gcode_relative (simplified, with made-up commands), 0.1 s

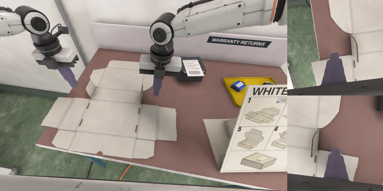R 478 -31 73, 0 1 -100, -6 -100 -1, 0. L 504 325 74, 0 -1 -100, -7 -100 1, 0. Head 3 53. Camera 144 4 493, 60 3 -80, 5 -100 0

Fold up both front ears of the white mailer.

T1 G91 G1 X-16.0 Y-17.1 Z-3.5 A0.0 B0.0 C0.0 S0.9
T2 G91 G1 X-13.5 Y19.1 Z-3.1 A0.0 B0.0 C0.0 S0.5
